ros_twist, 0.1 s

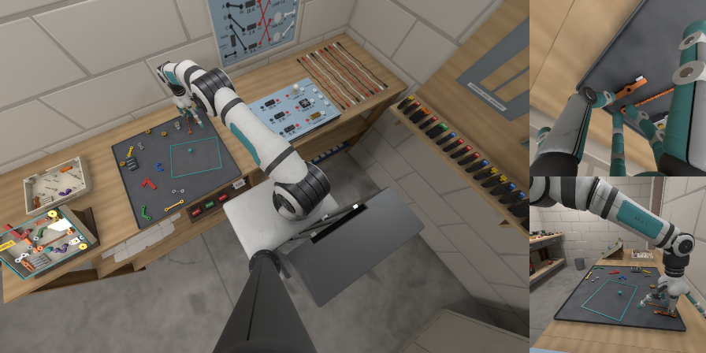R 783 156 44, 7 -1 -100, 19 98 0, 24, tips 0 -19 147, 112 -36 129, 12 16 147, -12 16 147, -113 -37 129. Base. Camera -8 159 825, 31 -19 -93, -51 -86 0

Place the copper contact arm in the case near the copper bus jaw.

twist: {linear: {x: -0.006, y: -0.002, z: -0.078}, angular: {x: 0.00, y: 0.00, z: 0.00}}
gripper: {position: 0.024}
thumb: {thumb_x: 0.000, thumb_y: 0.000, thumb_z: 0.000}
index: {index_x: 0.000, index_y: 0.000, index_z: 0.000}
middle: {middle_x: 0.000, middle_y: 0.000, middle_z: 0.000}
ring: {ring_x: 0.000, ring_y: 0.000, ring_z: 0.000}
little: {little_x: 0.000, little_y: 0.000, little_z: 0.000}
cmd_vel: {linear: {x: 0.000, y: 0.000}, angular: {z: 0.00}}
